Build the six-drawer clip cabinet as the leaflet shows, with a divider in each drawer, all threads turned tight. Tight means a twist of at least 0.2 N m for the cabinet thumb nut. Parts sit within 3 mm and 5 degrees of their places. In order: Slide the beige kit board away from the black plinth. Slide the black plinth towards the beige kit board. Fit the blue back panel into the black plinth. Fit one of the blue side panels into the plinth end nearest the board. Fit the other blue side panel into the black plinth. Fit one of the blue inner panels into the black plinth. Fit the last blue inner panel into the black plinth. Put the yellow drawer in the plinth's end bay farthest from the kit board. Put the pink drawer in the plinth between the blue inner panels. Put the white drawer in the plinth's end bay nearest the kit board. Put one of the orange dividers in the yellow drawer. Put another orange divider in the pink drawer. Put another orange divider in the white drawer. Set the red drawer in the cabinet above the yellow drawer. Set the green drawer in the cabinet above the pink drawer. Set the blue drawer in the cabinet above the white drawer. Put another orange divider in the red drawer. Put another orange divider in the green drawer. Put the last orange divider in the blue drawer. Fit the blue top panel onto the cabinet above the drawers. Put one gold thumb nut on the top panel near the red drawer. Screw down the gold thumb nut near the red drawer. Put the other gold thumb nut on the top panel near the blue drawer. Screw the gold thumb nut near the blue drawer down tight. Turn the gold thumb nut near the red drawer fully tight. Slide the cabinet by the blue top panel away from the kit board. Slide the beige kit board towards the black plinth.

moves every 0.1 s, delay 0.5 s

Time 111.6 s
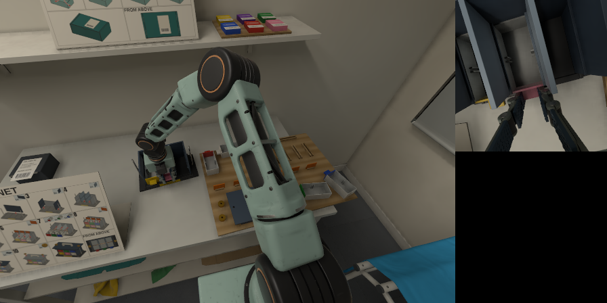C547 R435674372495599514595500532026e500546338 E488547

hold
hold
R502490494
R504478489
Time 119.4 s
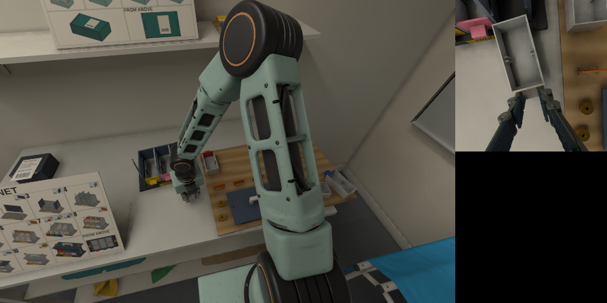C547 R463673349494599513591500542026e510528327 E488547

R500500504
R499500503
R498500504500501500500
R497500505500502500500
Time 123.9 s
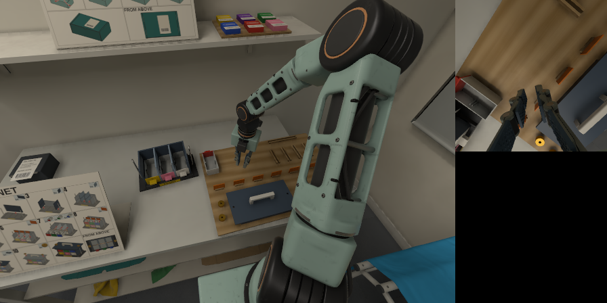C547 R524660384497600507588506453020e553527323 E488547

R563501509498520499500
R564502509498521499500
R562502508499520499500
R559504508499519499500
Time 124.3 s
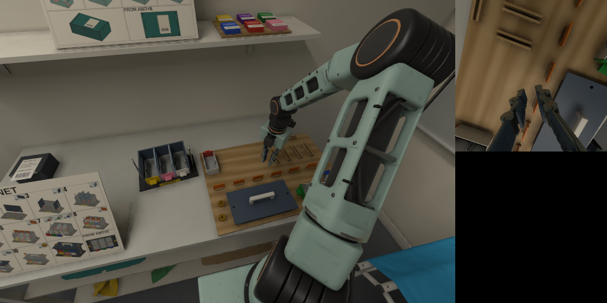C547 R548661387497600504572505430020e563531321 E488547

R553507507499517499500e518522505
R536514505499512499500
R518518502500506499500
R504513501
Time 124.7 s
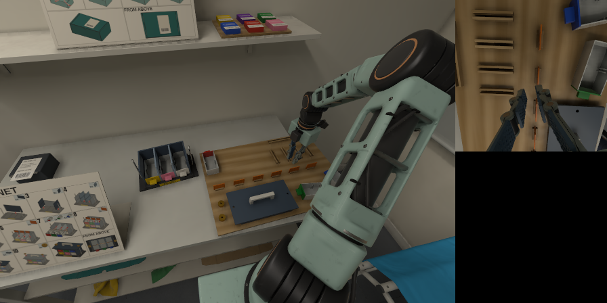C547 R579661391498600501543501410020e572538321 E488547

R500504501
hold
R500500500
R500501500
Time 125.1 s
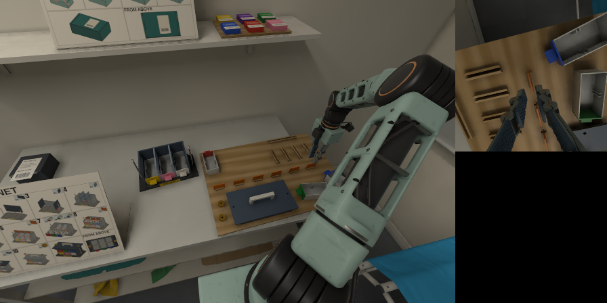C547 R595666393498600499526500404020e578547323 E488547

R499507500
R499513500
R500516501
R500515500
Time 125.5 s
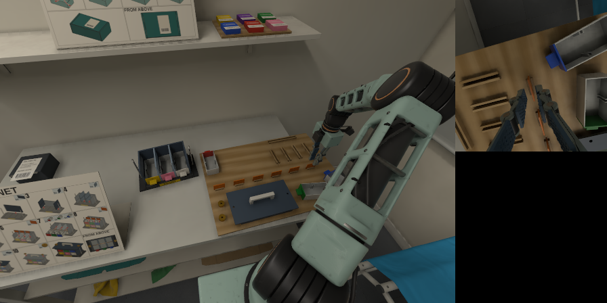C547 R596668393499600500526500403020e578547324 E488547

R500509499
R500503500500501500500
hold
hold
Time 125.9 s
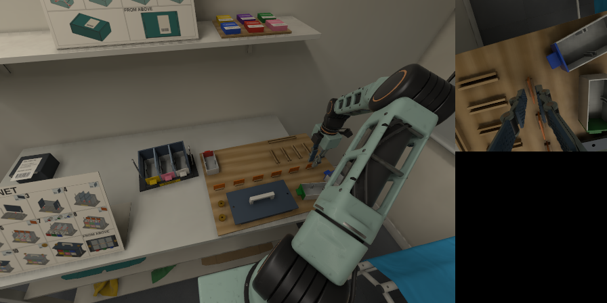C547 R595673393499600500526500403020e578550325 E488547

R500500499500500500480
hold
hold
hold
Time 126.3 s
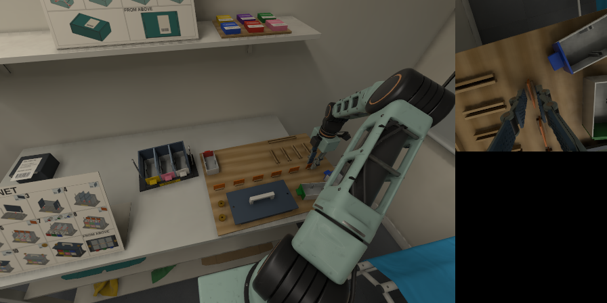C547 R595675393499600500525500403020e579551326 E488547

hold
hold
hold
hold
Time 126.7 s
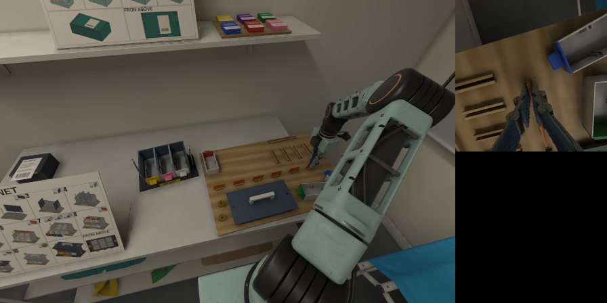C547 R595675393499600500525500403002e579551326 E488547

R500492500
R499484500
R498476500
R493473500
R473476499500502500500e487479494
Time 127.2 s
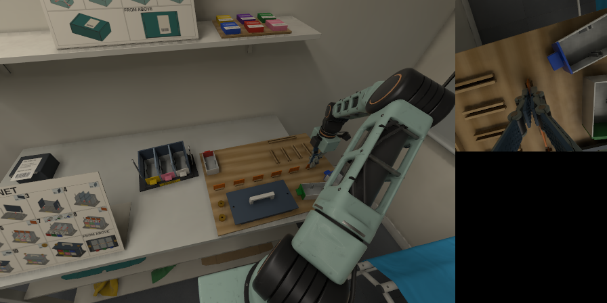C547 R595675393499600500525500403002e579551326 E488547

R452481498500503500500e479476497
R441486497499504500500e472476500
R437489497499505500500e470479502
R438490497499505501500
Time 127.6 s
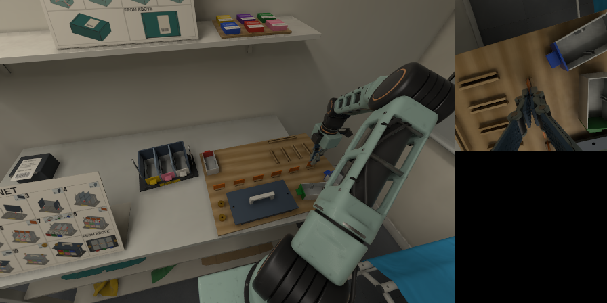C547 R594666393500600500525500403002e576545324 E488547

R439490496500504501500
R437490496500504501500
R436490497500504500500
R437490497499505500500e470490502
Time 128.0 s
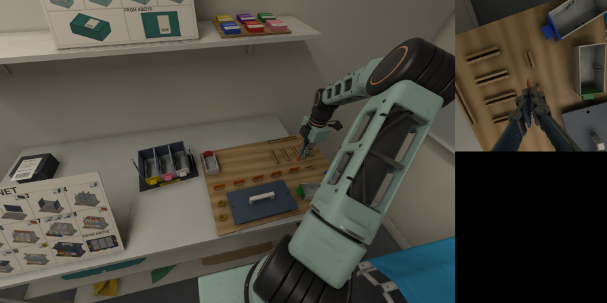C547 R574660392500600500520500402002e565534323 E488547

R437490497499505501500e473492501
R439490497500504501500e472494501
R439490496500504501500e471495501
R438489497500504500500e471496502
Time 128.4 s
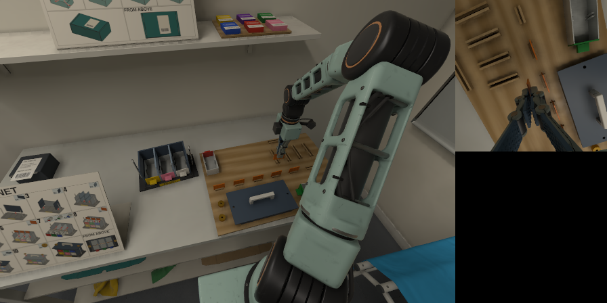C547 R544655391500600500513500401002e551528324 E488547

R437489497500505500500e471498503
R439491497500505501500
R438491497500504501500
R438490497500504500500
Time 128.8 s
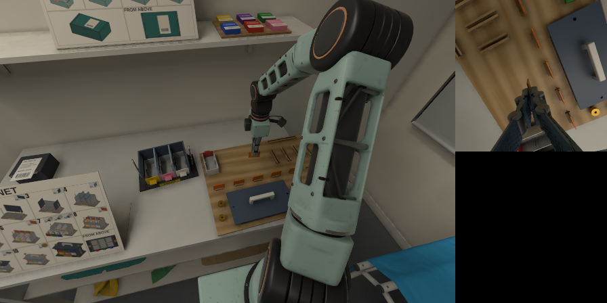C547 R520651389500600499507499400002e538524324 E488547

R437490497500504500500
R438490497500504501500e471508504
R438490497500504501500e472510504
R438490496500505501500e469512504
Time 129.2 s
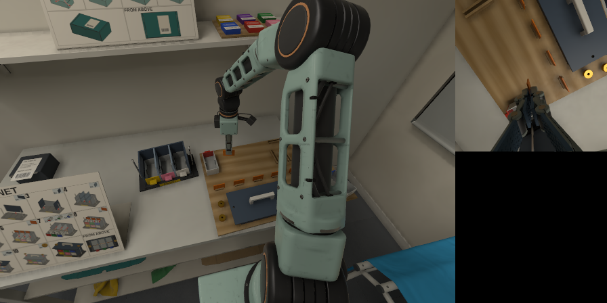C547 R493646388500600499500499400002e525525326 E488547

R438490496500505500500e467514503
R438490497501504500500e465517503
R437491497501504501500e463520503
R440497497500504501500e463525503
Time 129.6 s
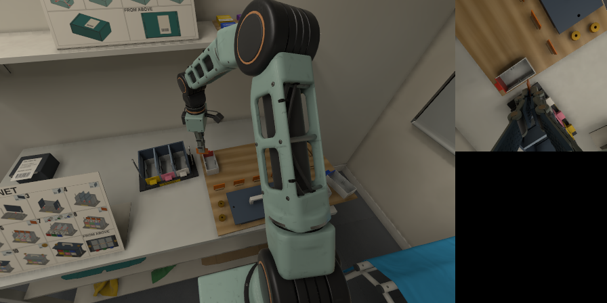C547 R462641386500600499493499400002e511528328 E488547

R444505497500504501500e463530504
R455521498501503500500
R469534498501502500500
R485534499
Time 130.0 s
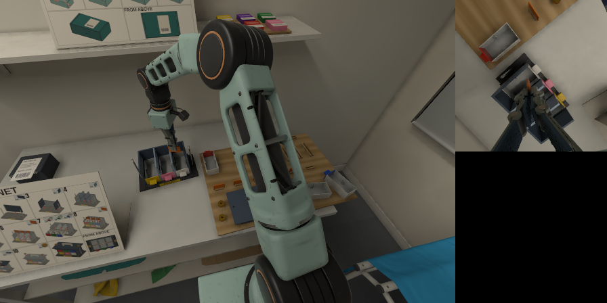C547 R438637385501600499487499401002e495536329 E488547

R494527500
R499514501500501501500
hold
R501500500
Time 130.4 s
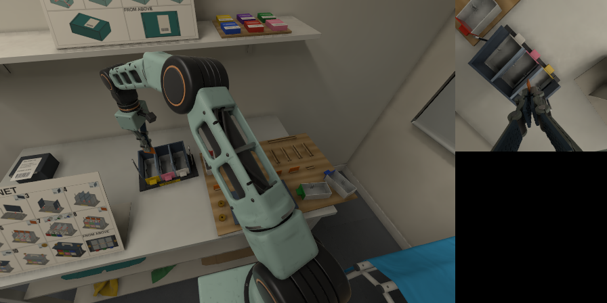C547 R417643383501600499481499402002e481549331 E488547

hold
R501502500
R501509501500499500500
R501518501
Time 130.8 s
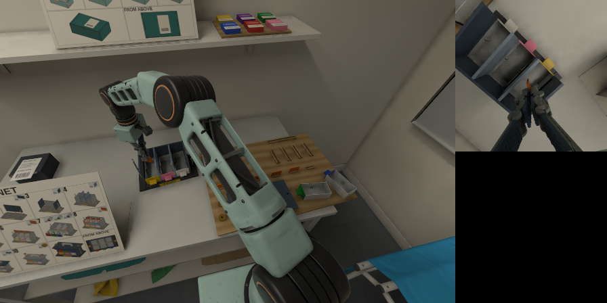C547 R414652383500600499480499402002e479553332 E488547

R500523500500499501500
R500522499500497501500
R500514500500489500500
R500506501500481500500
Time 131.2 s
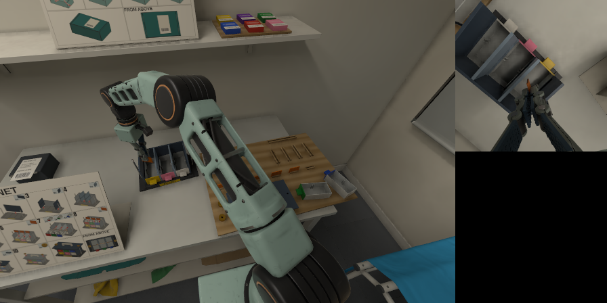C547 R414654384500600499481499402002e479554332 E488547

R500502501501475500500e506503506
R501501500500472500500
R500501500500476500500
R500501500500484500500
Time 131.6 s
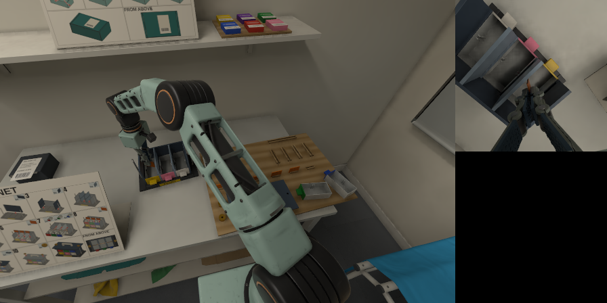C547 R414662383500600498488498401002e478558334 E488547

R500501499500491500500
hold
R500500500
hold
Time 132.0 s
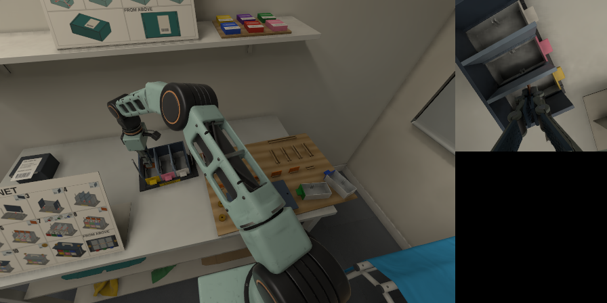C547 R414663384500600499525499403002e480559336 E488547

hold
R500502500
R500504500
R500506500
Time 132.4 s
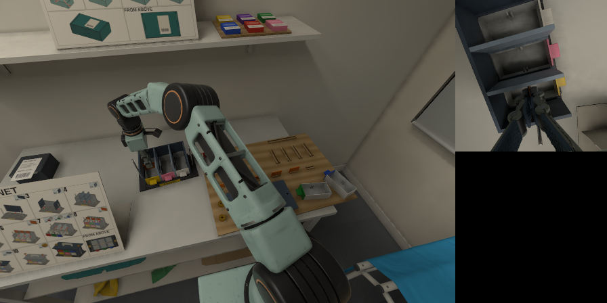C547 R415663383500600499533499406002e480559336 E488547

R500506500
R500505500
R500505500
R500505500
R500506500
R500506500
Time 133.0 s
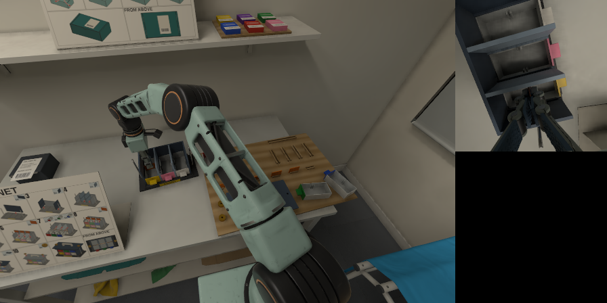C547 R415666383500600499533499406002e480560336 E488547

R500505500
R500505500
R500505500
R500505501
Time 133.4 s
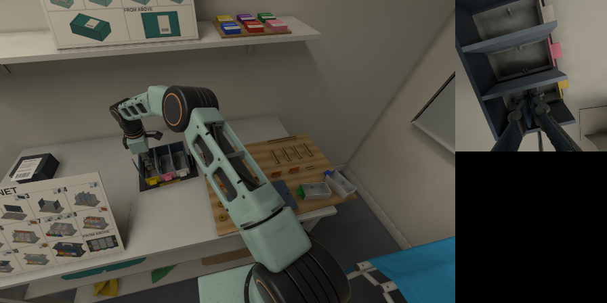C547 R414668383500600499533499406002e480562337 E488547

R500505500
R500504500
hold
hold
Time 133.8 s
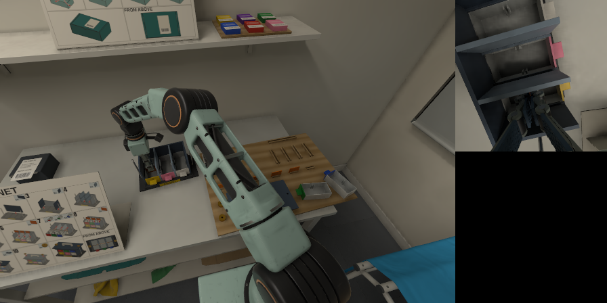C547 R415670383500600499533499406002e479563337 E488547

hold
R500501500500500500510
hold
hold
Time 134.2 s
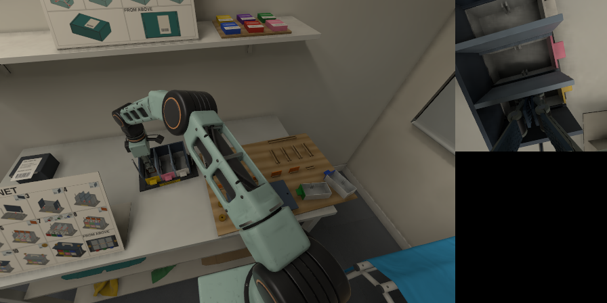C547 R414671384500600499533499406002e479564337 E488547

hold
hold
hold
hold
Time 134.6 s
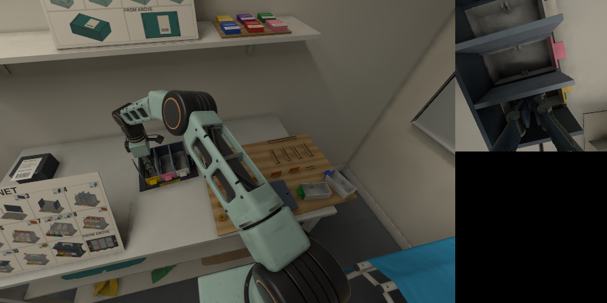C547 R415672383500600499533499406016e479564337 E488547

hold
R500489500
R500477500
R502462500
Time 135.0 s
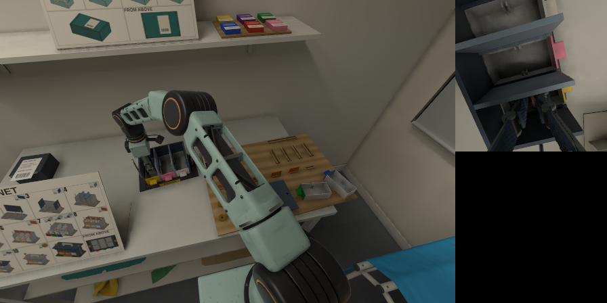C547 R415672383500600499533499406016e479564337 E488547

R507454500500500500504
R520451501e523465495
R536456501499501500500
R550472502
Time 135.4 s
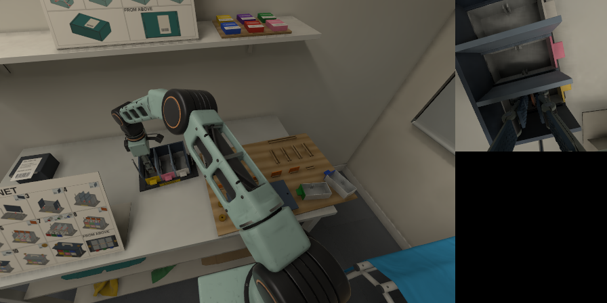C547 R415665383500600499533499406016e479561336 E488547

R558489502
R563502501500501499500
R563507501e539480496
R564508501
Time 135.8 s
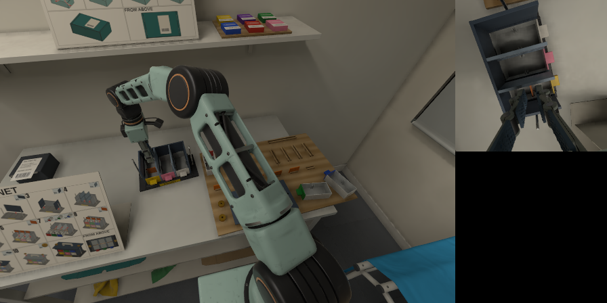C547 R425646384499600499532500405020e489546334 E488547

R564508502499501500500
R563508502
R563508502
R563508502500501499500e533492495
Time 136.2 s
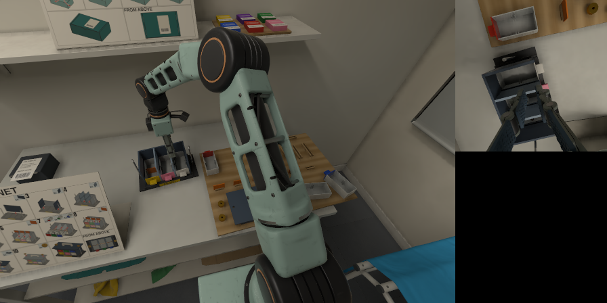C547 R452646384500600500531500405020e506533331 E488547

R563508501
R562508502
R563508502499501500500
R562508502
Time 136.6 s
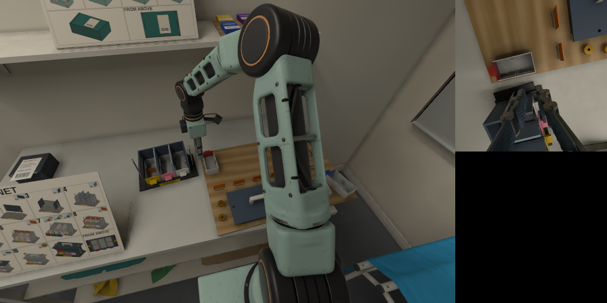C547 R477649385499600499531500405020e521527328 E488547

R563508501500501499500e531501495
R562508502
R563509501500501499500
R564509501
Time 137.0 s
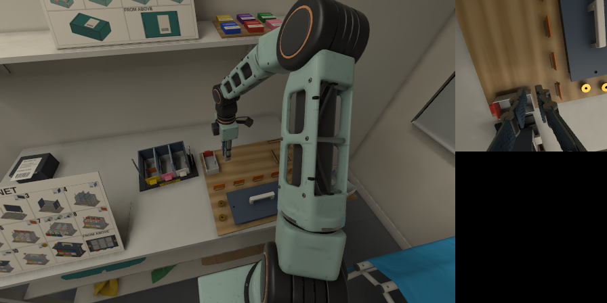C547 R504652386499600499529500404020e534525326 E488547

R561508502500501500500
R563508502e532510496
R563508502500501500500e532512496
R559510502e529514497
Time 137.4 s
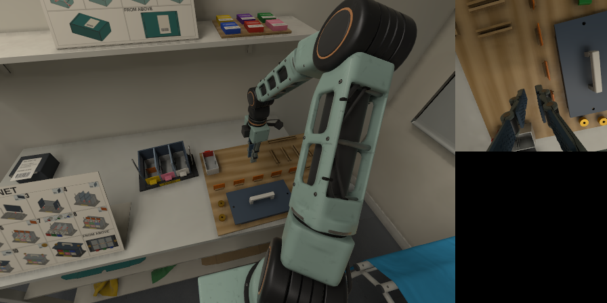C547 R531656386499600499528500404020e548526324 E488547

R551513501500501499500e525515499
R534518501
R517520500
R504513500
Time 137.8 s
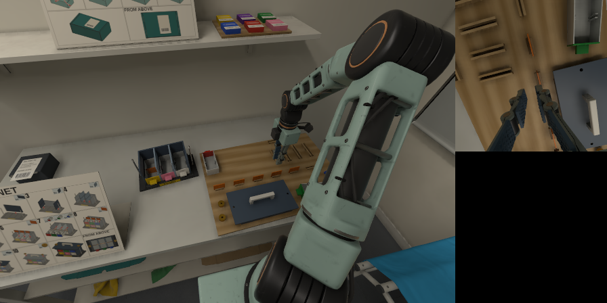C547 R558660387499600499527500404020e561531322 E488547

hold
hold
R500500500
R500501500
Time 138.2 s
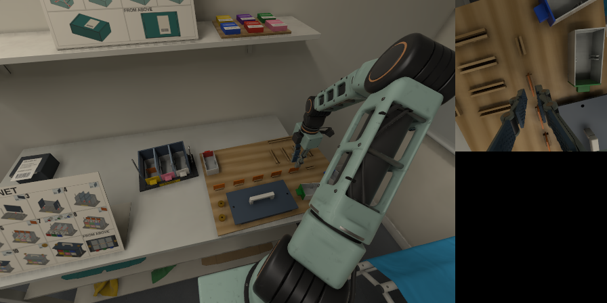C547 R574668387499600499526499403020e570538323 E488547

R500507500
R500513501
R500516501
R500514500
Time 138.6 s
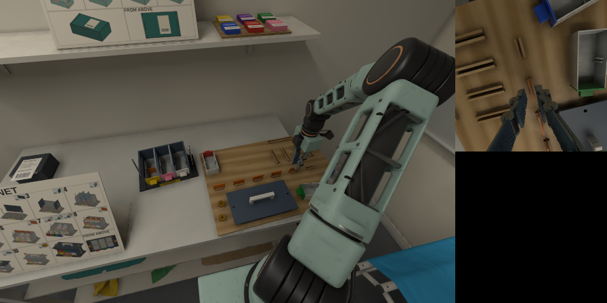C547 R574668387499600499526499403020e569538324 E488547

R500508500501500500500
R500503500
hold
hold
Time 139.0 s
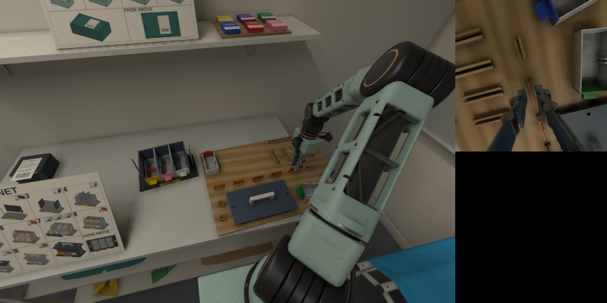C547 R574674388499600499526499403020e570541325 E488547

R500500500500500500480
hold
hold
hold
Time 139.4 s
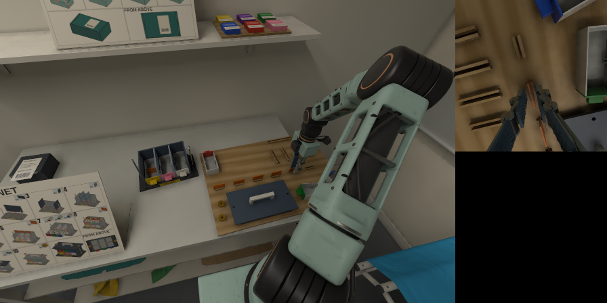C547 R574675388499600500526500403020e570542326 E488547

hold
hold
hold
hold
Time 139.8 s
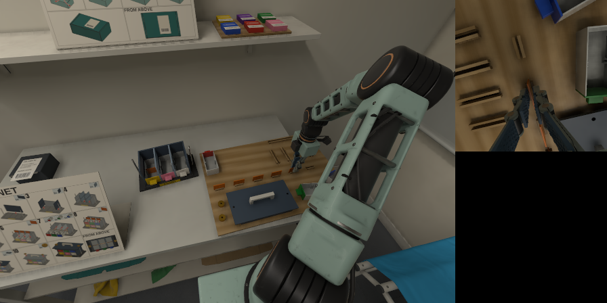C547 R574675388499600500526500403002e570542326 E488547

R500492500
R499484500
R497475500500501500500
R491471500
R471474500499503500500e484482493
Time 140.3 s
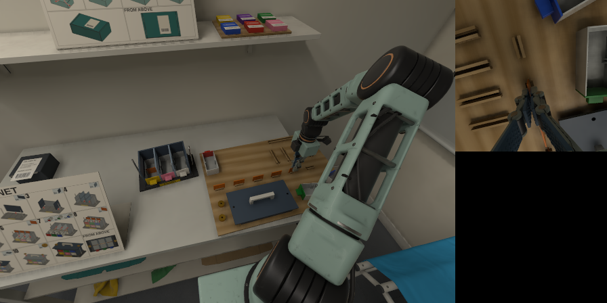C547 R574675388499600500526500403002e570542326 E488547

R450480500499504500500e475483499
R439485501499505500500e468484502
R437487501500506500500e467486503
R436487500500506500500e467488503
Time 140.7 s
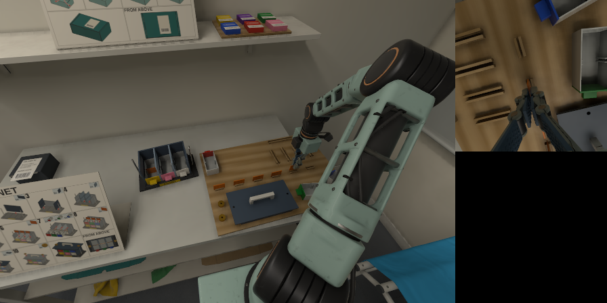C547 R573667388500600501525501403002e568536323 E488547

R436487500500505501500
R436487501500505501500
R437487501500506501500
R437487501500506500500
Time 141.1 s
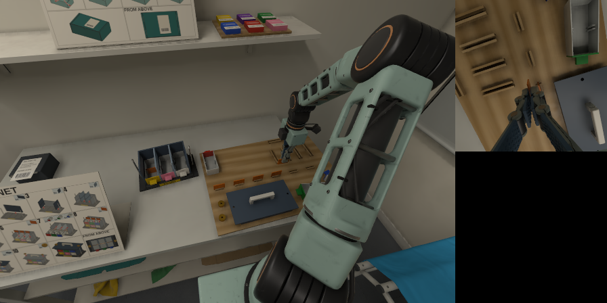C547 R549658388500600500518500402002e555528323 E488547

R436487501500506500500e471498504
R436488500500505501500e473501504
R438488501500505501500e472502504
R437487500500506501500e470504504
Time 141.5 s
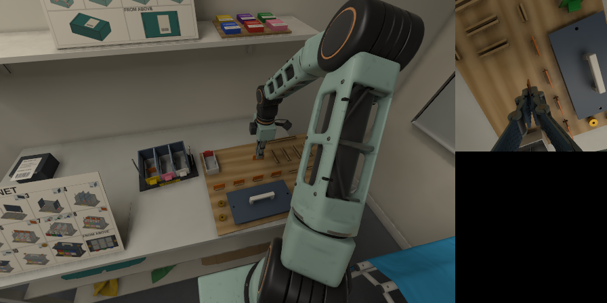C547 R525653388500600500511500401002e540524324 E488547

R435487501500506500500e468506505
R435487501500505500500e468508505
R436487501500505501500e468510505
R438488500500506501500e468512504
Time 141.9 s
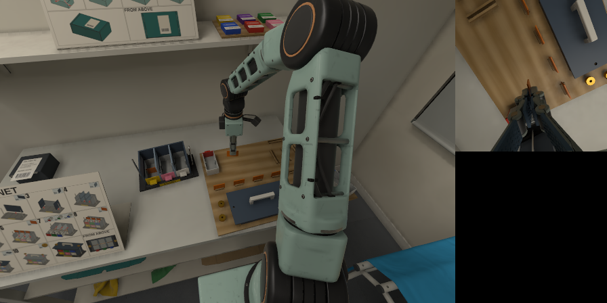C547 R497647388500600500502500400002e527524325 E488547

R437488500501506501500e466515505
R438493501501505500500e464519506
R442501501500505500500
R453518500500504501500
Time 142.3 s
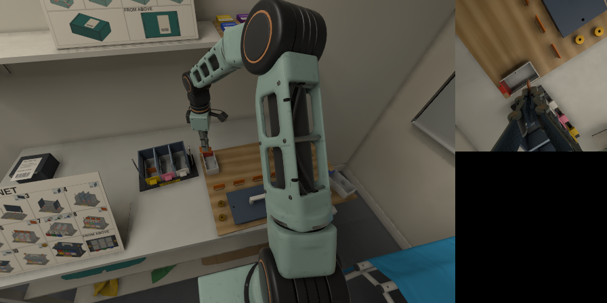C547 R466641388500600499492499400002e513528328 E488547

R466532500501503501500
R482535501
R494527501
R499515500
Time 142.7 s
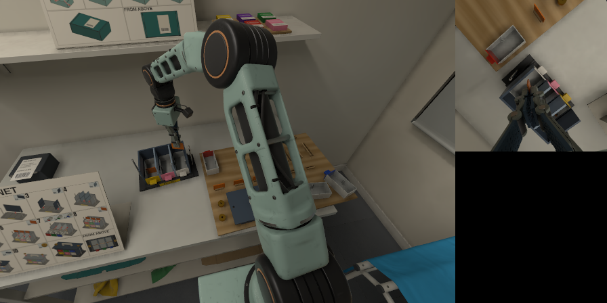C547 R442638389501600499485500401002e497537331 E488547

R500505500
hold
R501500500
hold
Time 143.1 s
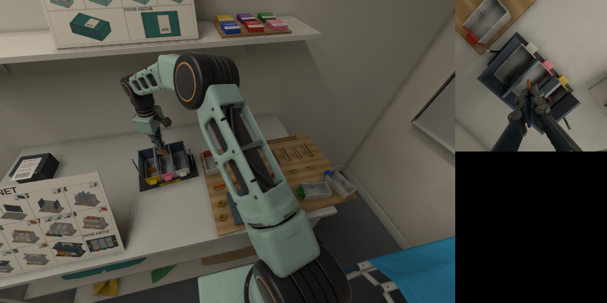C547 R430651389500600500481500402002e489546334 E488547

hold
R500509500
R501519500
R501524500
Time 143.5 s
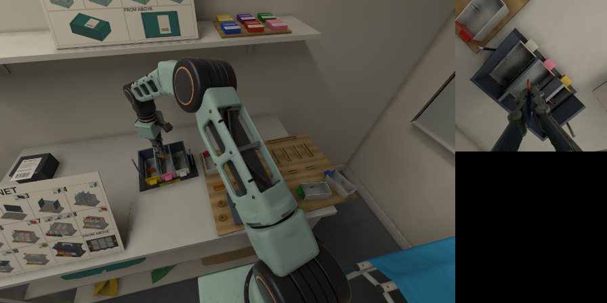C547 R429652389500600500481500402002e489546334 E488547

R500522500500498500500
R500515500500490500500e503509507
R500505501500481501500
R500501500500474501500
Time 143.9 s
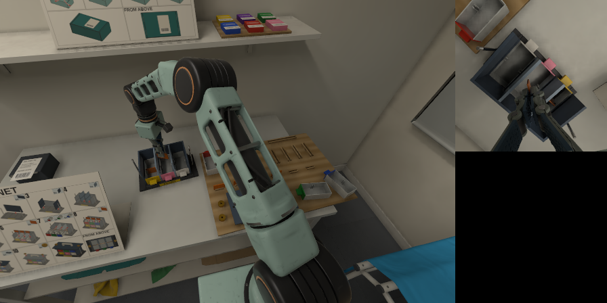C547 R430655389500600500481500402002e488548335 E488547

R500502500500472500500
R500502500500477500500
R500501500500484500500
R500500500500492500500
